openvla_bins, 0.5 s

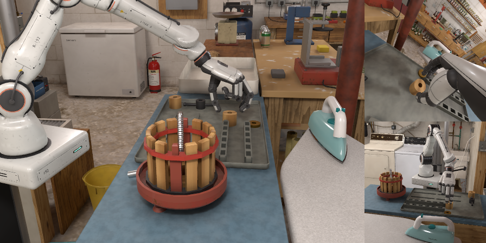R 174 -54 1347, 11 92 36, 98 -5 -18, 64, tips 21 24 177, 34 109 178, 9 110 178, -14 58 93, -31 56 85. Base. Camera 538, -2 -93 -38

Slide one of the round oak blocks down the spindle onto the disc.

128 145 135 129 128 130 120 128 128 128 128 128 128 128 128 128 128 128 128 128 128 128 128 128 128
